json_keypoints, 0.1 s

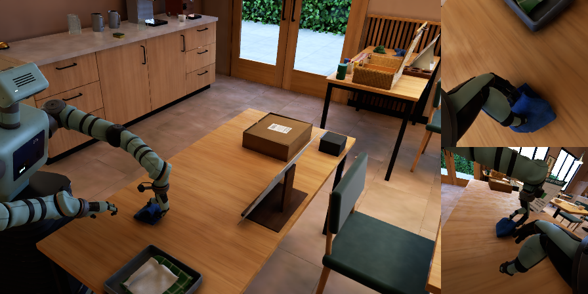R 458 -102 107, -14 49 -86, 91 40 8, 54, tips 8 6 104, 17 76 105, 4 70 105. L 603 11 44, -61 18 -77, -74 22 64, 31, tips 7 -10 104, 18 -57 105, 3 -50 105. Base. Camera 1017 -1014 968, -13 86 -50, 99 16 2
{"right": {"points": [474.7, -160.0, 210.7, 424.4, -116.4, 104.2, 492.1, -86.6, 110.3], "thumb": [8.1, 6.2, 104.4], "index": [17.4, 76.3, 105.5], "middle": [3.7, 69.6, 105.0]}, "left": {"points": [676.9, -10.6, 136.2, 584.5, 17.0, 60.4, 622.2, 5.8, 27.7], "thumb": [7.0, -9.6, 103.7], "index": [17.5, -56.9, 105.5], "middle": [3.5, -49.7, 105.3]}, "base": [0.0, 0.0, 0.000]}

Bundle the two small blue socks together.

{"right": {"points": [474.7, -160.1, 210.7, 424.5, -116.6, 104.2, 492.0, -86.8, 110.2], "thumb": [8.2, 5.6, 103.8], "middle": [3.8, 69.8, 105.0]}, "left": {"points": [677.6, -11.6, 136.8, 585.1, 16.1, 61.0, 622.8, 4.9, 28.2], "thumb": [6.9, -9.5, 103.7], "index": [17.4, -57.3, 105.7], "middle": [3.9, -50.4, 105.1]}, "base": [0.1, 0.2, 0.000]}
